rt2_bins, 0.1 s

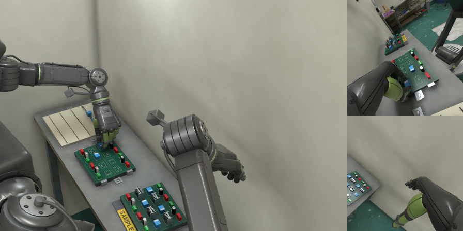R 412 -268 308, 0 0 -100, 100 0 0, 96, tips 15 -12 123, 21 106 124, 4 106 125, -13 107 122, -28 104 102. L 486 261 31, -14 2 -99, 12 99 0, 4, tips 16 -33 123, 16 -60 124, 7 -45 63, -10 -43 56, -22 -41 51. Base. Camera -88 -646 940, 57 57 -59, 73 -68 6

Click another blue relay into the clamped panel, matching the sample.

0 128 128 128 128 128 128 0 128 128 128 128 128 128 128 128 128 128 128 128 128 128 128 128 128 128 128 128 128 255 125 143 139 124 113 141 128 128 128 128 128 128 128 128 128 128 128 128
